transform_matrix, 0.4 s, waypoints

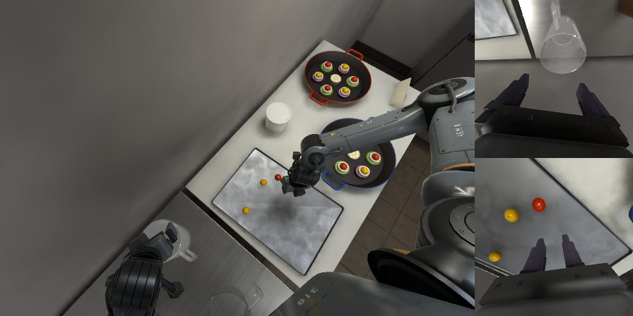R 245 -309 1078, 0 0 -100, -42 -91 0, 34. L 335 144 1291, 42 0 -91, 0 100 0, 94. Base. Head -35 69. Camera 206 -32 1893, 30 -21 -93, -57 -82 0
right matrix: 0.909 -0.418 -0.002 0.245 -0.418 -0.909 -0.001 -0.309 -0.001 0.002 -1.000 1.078; gripper: 0.034
left matrix: -0.908 -0.002 0.419 0.335 -0.001 1.000 0.001 0.144 -0.419 0.001 -0.908 1.291; gripper: 0.094
base: 0.000 0.000 0.000
head: -0.612 1.196

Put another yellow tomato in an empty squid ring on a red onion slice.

right matrix: 0.909 -0.418 -0.003 0.278 -0.418 -0.909 -0.001 -0.147 -0.003 0.002 -1.000 1.068
left matrix: -0.908 -0.001 0.419 0.335 -0.001 1.000 0.000 0.144 -0.419 0.000 -0.908 1.291
head: -0.610 1.196
